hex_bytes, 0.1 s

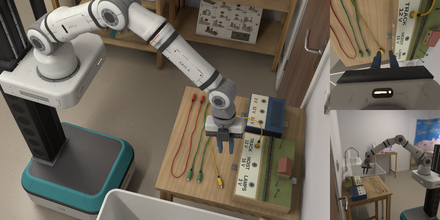R 193 1060 679, 13 97 -20, 96 -18 -21, 22. Base. Camera 1175, 0 79 62, 100 0 0

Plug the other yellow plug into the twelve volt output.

7CE7CC8068177636FCCC8800800800
